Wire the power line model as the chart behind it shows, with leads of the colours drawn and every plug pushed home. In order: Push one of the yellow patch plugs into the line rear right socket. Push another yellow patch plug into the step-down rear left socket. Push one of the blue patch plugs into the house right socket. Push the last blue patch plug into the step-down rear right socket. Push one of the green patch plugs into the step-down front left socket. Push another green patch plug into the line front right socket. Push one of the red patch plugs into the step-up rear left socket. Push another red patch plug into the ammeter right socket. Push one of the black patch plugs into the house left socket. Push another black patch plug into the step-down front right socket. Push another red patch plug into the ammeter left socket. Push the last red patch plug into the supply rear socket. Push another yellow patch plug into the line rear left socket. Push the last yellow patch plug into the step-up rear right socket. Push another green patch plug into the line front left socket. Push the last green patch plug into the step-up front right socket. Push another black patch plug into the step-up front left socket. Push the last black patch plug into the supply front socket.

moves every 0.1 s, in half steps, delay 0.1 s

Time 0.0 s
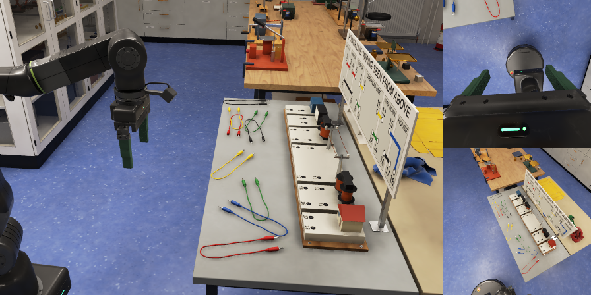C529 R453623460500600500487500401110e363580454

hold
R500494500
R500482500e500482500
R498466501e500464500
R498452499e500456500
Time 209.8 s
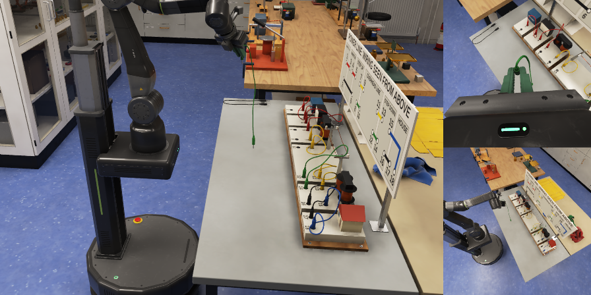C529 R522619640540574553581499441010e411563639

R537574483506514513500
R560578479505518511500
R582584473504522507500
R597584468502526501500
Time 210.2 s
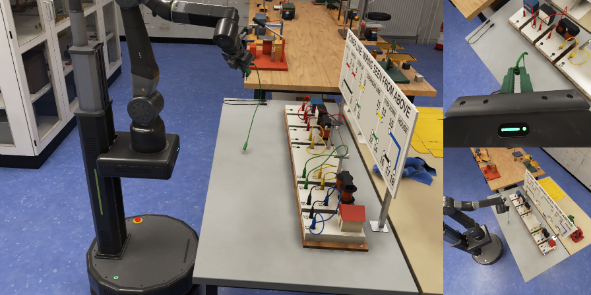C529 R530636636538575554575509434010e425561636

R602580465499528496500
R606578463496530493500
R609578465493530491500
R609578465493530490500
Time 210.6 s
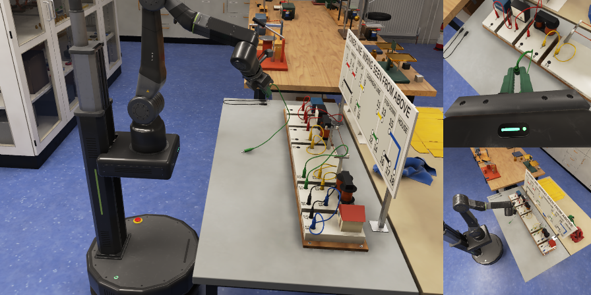C529 R554656628550575544559509420010e452564630

R607580465493530490500
R597586468493528491500
R582592474492524494500
R554590485493520498500
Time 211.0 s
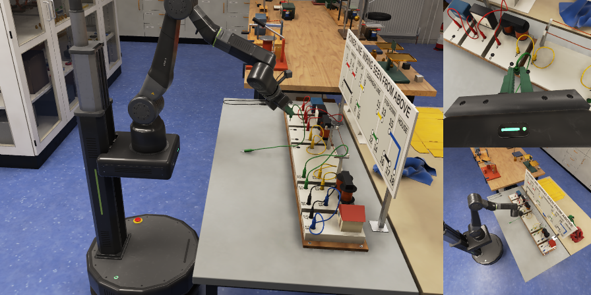C529 R573672621560573532544503410010e469569628

R527582492496514501500
R510564497498508501500
R502548499
R498526501
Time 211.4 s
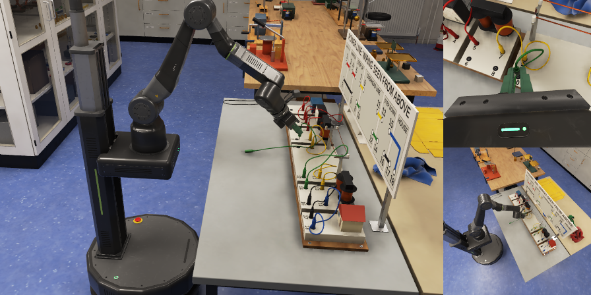C529 R581689619563574523534500406010e484577627

hold
hold
hold
hold
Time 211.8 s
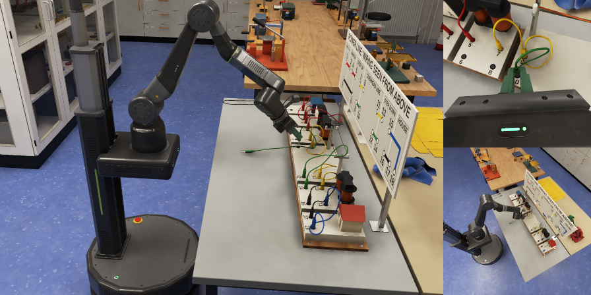C529 R581693619563574522534500406010e486578626

hold
R499498502
hold
R499498502
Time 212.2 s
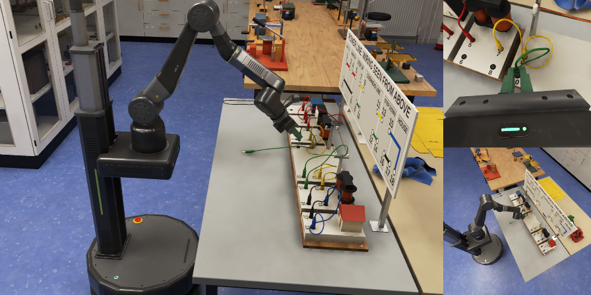C529 R581693619563574523534500406010e486578626

hold
hold
hold
hold
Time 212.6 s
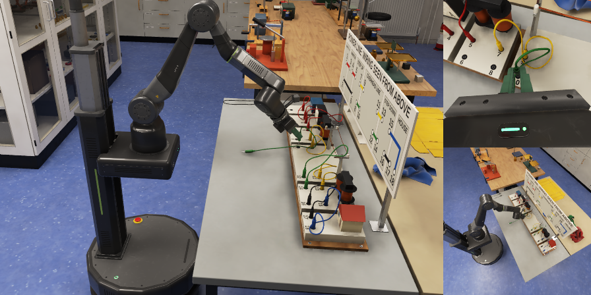C529 R581693619563574522534500406010e486578626

R498506501
R496514499
R496514499
R498510501
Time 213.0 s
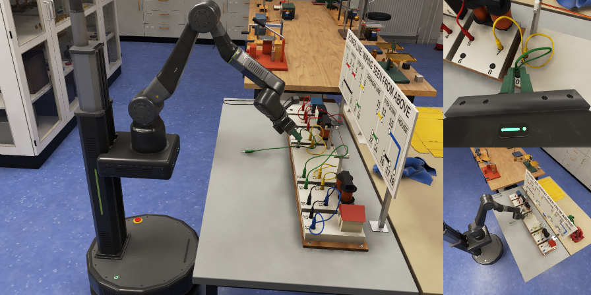C529 R581695619563574522534500406010e487579626

R498510501
R498510501
R498508501
R498508501
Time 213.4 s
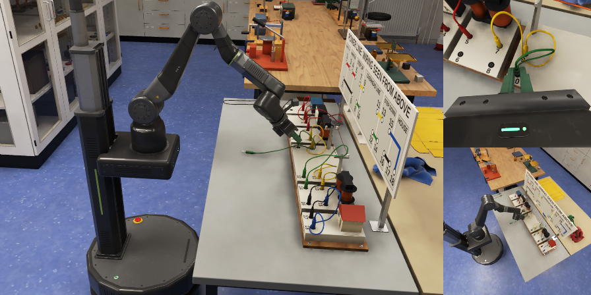C529 R581697619563574523534500406010e488580625

R498512501
R498514501499500502500
R498518501
R498518501
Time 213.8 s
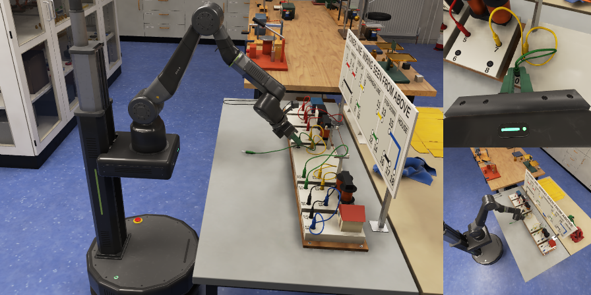C529 R581699619563575522534500406010e490581625

R498522501
R498526501
R498522501499500504500
hold
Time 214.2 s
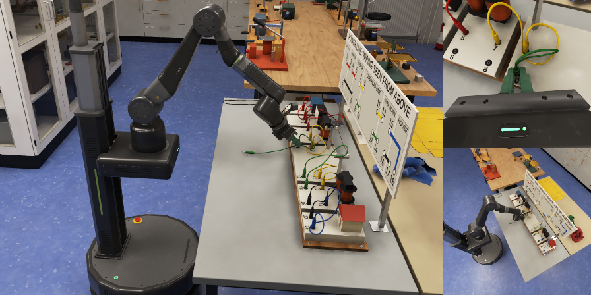C529 R581701619564574523534500406010e491582624

R498518501
hold
R498516501
R498508501
R498500501499500504520
R498498501
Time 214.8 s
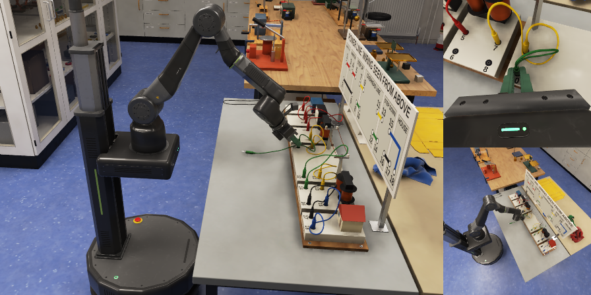C529 R581701619563574523534500406010e491582625

hold
hold
hold
hold
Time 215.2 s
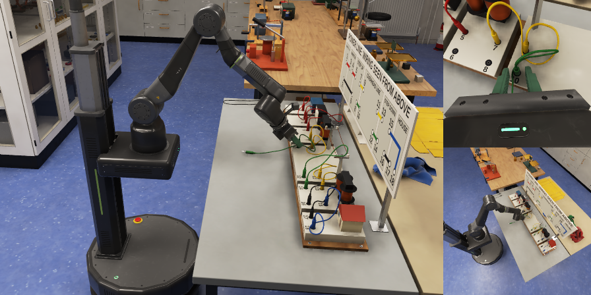C529 R581701619562575522534500406030e491582625

R496494499
R489478497499500498500
R479458493
R460434493499500498500
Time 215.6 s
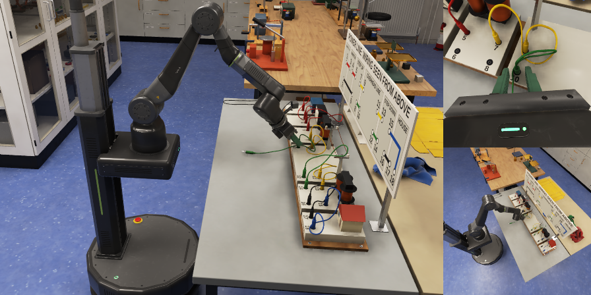C529 R580698619562575522534500406030e489581625

R441420496500500500500
R416430503507502510500
R400452508515502525500
R405482510522502540500
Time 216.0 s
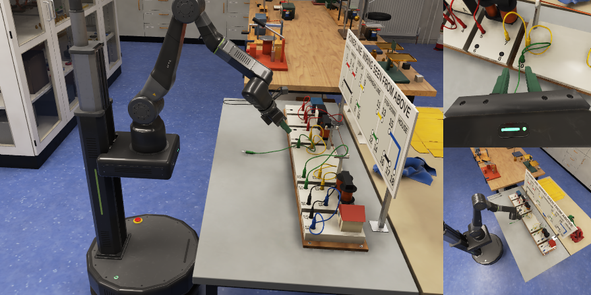C529 R566684619559577524533505406030e473571627

R418506511523504552500
R434522508521506559500
R444528508517508560500
R452530507511508561500
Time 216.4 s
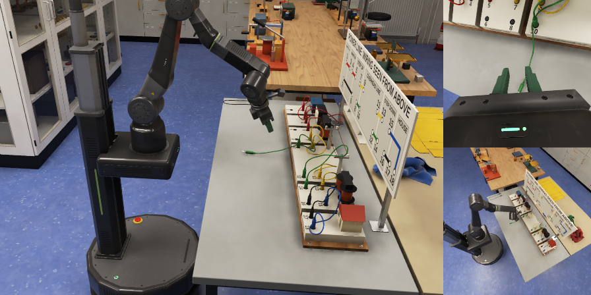C529 R549685621530589536523530407030e468569627

R460530505505508563500
R466530505501508562500
R468530505497508561500
R470530504490506561500
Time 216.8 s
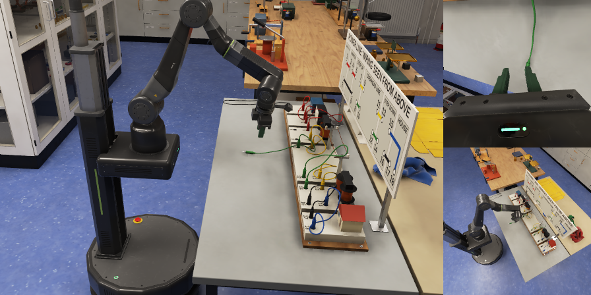C529 R541691622491592538501539408030e480575626

R474528505486504560500
R476526505482504559500
R478524504479504556500
R480522504475502551500
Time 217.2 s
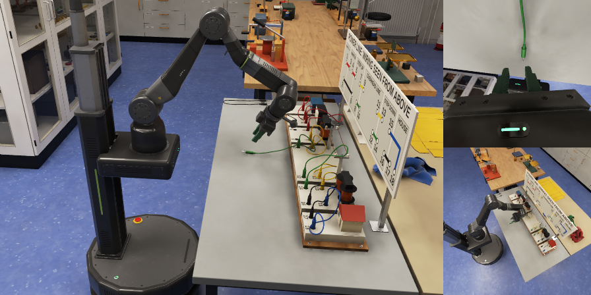C529 R536697622453583530483524405030e496585628

R483520505476502546500
R487514504481502535500
R490510503486500523500
R494504502493498512500
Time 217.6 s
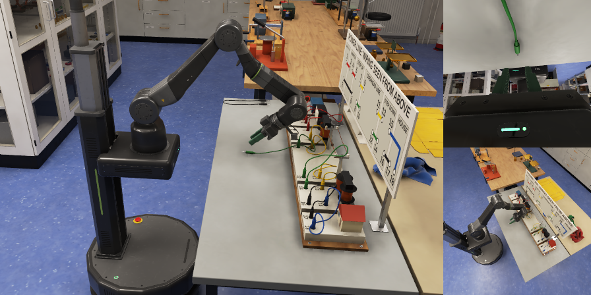C529 R533701623430569518477503403030e508596631

R498502501497500505500
hold
hold
R498522501
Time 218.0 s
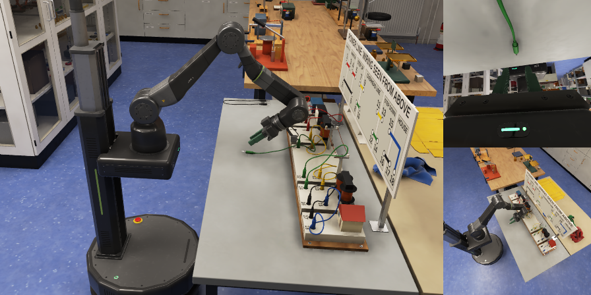C529 R533701623428567517477500403030e510599632

R498546499
R498552499
R498544499500502500500
R498530501
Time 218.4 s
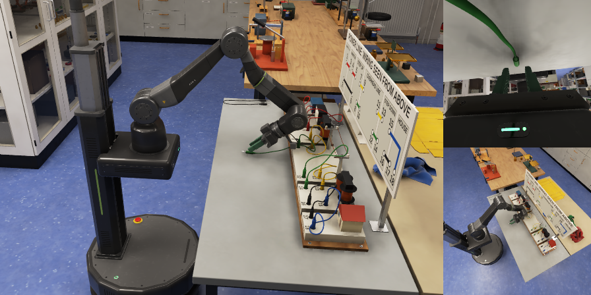C529 R533711623427567517477500403030e514604632

R498518501
R498508501
hold
hold
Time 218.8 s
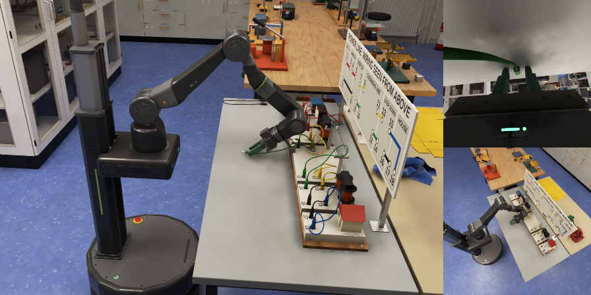C529 R533714623428567517476500403030e516606632

R498500501499500498470
hold
hold
hold
hold
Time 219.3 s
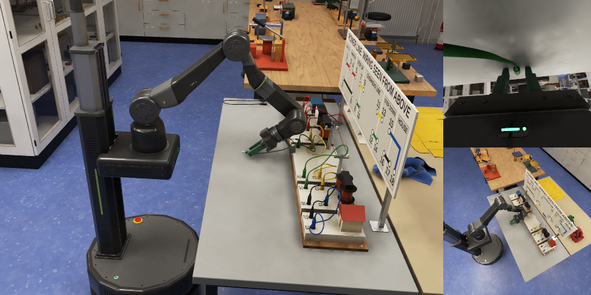C529 R533714623428567517476500403025e515605632

hold
hold
R498500499
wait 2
R502480501498500499500
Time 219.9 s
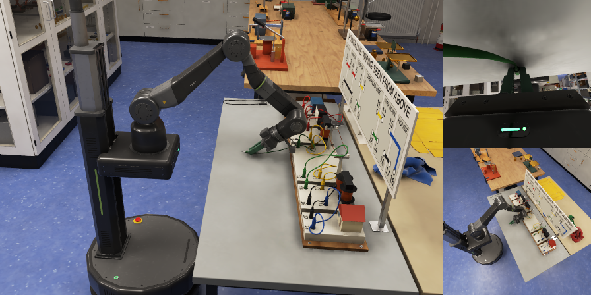C529 R533714623428567517476500403011e515605632

R507458502492498494500
R512438507480496483500
R517430508467496472500
R524426510460494463500
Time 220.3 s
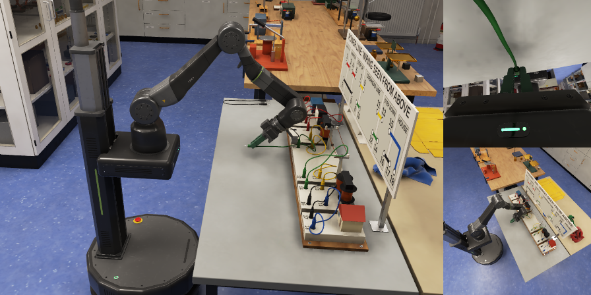C529 R535705624434574509478492403011e510599634

R529426513459494458500
R533432513460496453500
R537440514462496453500
R542450517465496450500
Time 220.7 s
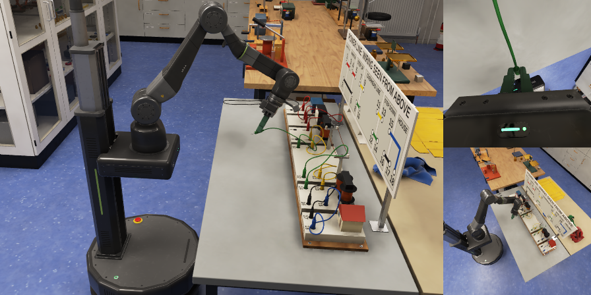C529 R542690627460590482474470408011e493583643

R547456518468494447500
R549464519472494446500
R555472520478494444500
R561482518484494442500
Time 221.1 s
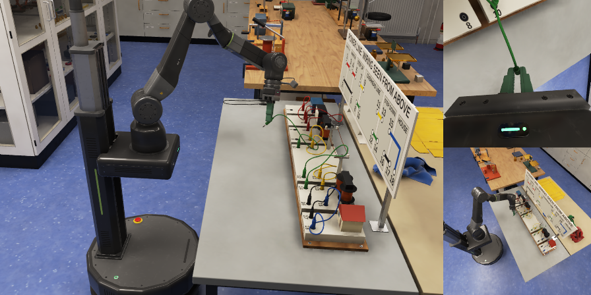C529 R554681631502591458463462415011e478575650

R566486519489494439500
R574492518497494438500
R578496517506492440500
R581510514514494448500
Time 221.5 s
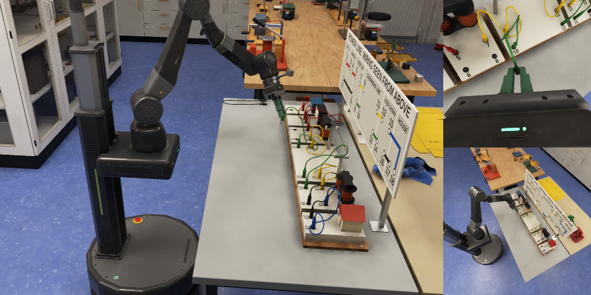C529 R570678635541580456452478415011e476574650

R576526512520494459500
R554546506520496474500
R529556500515496485500
R512554499509498493500
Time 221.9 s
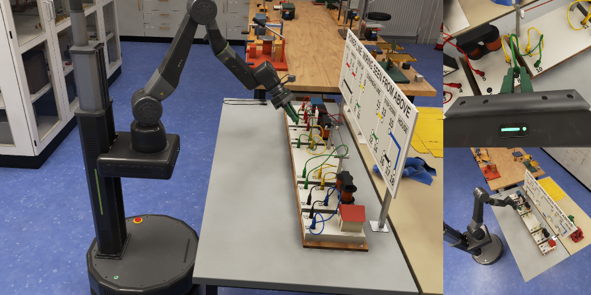C529 R582687637559574467452499412011e485578648

R503546497
R499526496
hold
hold
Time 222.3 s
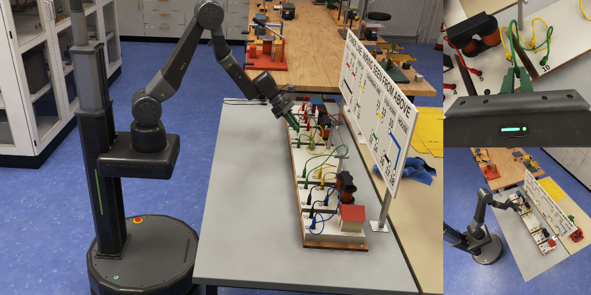C529 R583693637559574468453500412011e489581647

hold
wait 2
R499500498
hold
hold
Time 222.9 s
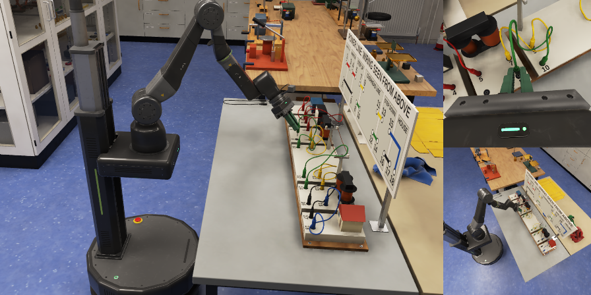C529 R583693637559574468452500412011e490581647

R498498499
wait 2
R498506499
R496514499
R496516499
R498510499
